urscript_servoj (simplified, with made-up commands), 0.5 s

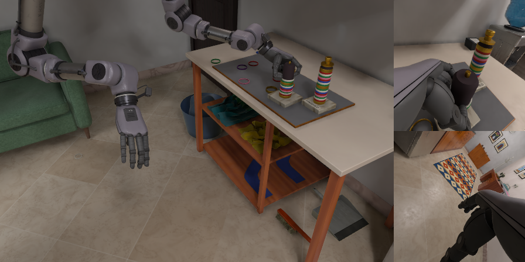R joints -28 12 126 158 72 -147, 299 -288 765, -8 -23 -97, 89 -46 3, 96, tips 15 -12 123, 26 105 124, 5 106 125, -16 106 122, -40 102 103. L joints -4 14 90 9 -34 68, 525 353 770, 48 -50 -72, -66 -75 7, 26, tips 15 -18 108, 23 -72 108, 5 -44 67, -12 -41 60, -27 -39 55. Torso joints 468. Base. Camera 855 -779 1363, -45 66 -59, 84 54 -4
right: servoj([-0.4874, 0.2035, 2.1969, 2.7513, 1.2565, -2.5624])
right: rq_move(0)
right: set_thumb([0.015, -0.012, 0.123])
right: set_index([0.026, 0.105, 0.124])
right: set_middle([0.005, 0.106, 0.125])
right: set_ring([-0.016, 0.106, 0.122])
right: set_little([-0.040, 0.102, 0.103])
left: servoj([-0.0700, 0.2487, 1.5631, 0.1575, -0.5945, 1.1847])
left: rq_move(187)
left: set_thumb([0.015, -0.018, 0.108])
left: set_index([0.023, -0.072, 0.108])
left: set_middle([0.005, -0.044, 0.067])
left: set_ring([-0.012, -0.041, 0.060])
left: set_little([-0.027, -0.039, 0.055])
set_torso([0.468])
set_base([0.000, 0.000, 0.0000])

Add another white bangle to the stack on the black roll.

right: servoj([-0.4859, 0.2037, 2.1972, 2.7517, 1.2577, -2.5630])
left: servoj([-0.2127, 0.3910, 1.6402, 0.1425, -0.5929, 1.3275])
left: rq_move(176)
left: set_thumb([0.015, -0.014, 0.109])
left: set_index([0.023, -0.076, 0.110])
left: set_middle([0.005, -0.044, 0.068])
left: set_ring([-0.012, -0.040, 0.061])
left: set_little([-0.027, -0.038, 0.056])
set_base([0.000, 0.000, -0.0001])
